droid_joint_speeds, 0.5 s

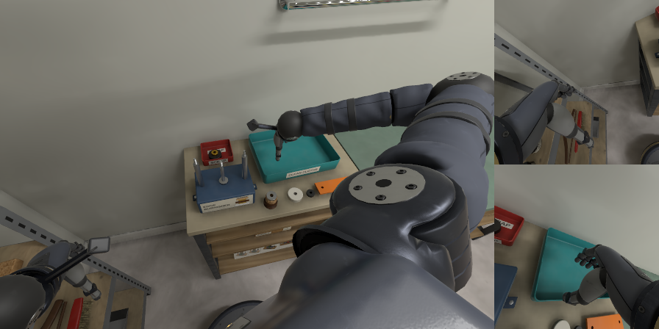R joints 53 90 -81 119 34 -67 100, 416 -493 145, 1 -1 -100, 63 -77 1, 70, tips 15 4 125, 21 90 126, 4 89 126, -13 90 122, -27 92 108. L joints 32 33 -49 137 18 -106 60, 420 120 201, 0 0 -100, -100 0 0, 96, tips 15 12 123, 21 -106 124, 4 -106 125, -13 -107 122, -28 -104 102. Torso joints 779. Base. Head -43 50. Camera 106 -53 686, 47 -44 -77, -68 -73 0

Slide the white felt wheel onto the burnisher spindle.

[-0.13, 0.32, -0.63, 0.34, -0.83, 0.43, 0.44, 0.26, 0.000, 0.000, 0.000, 0.000, 0.000, 0.000, 0.000, 0.000, 0.000, 0.000, 0.000, 0.000, 0.000, 0.000, 0.000, 0.00, 0.00, 0.00, -0.01, 0.00, 0.00, 0.00, 0.00, 0.000, 0.000, 0.000, 0.000, 0.000, 0.000, 0.000, 0.000, 0.000, 0.000, 0.000, 0.000, 0.000, 0.000, 0.000, 0.001, 0.000, 0.000, 0.000, 0.00, 0.00]
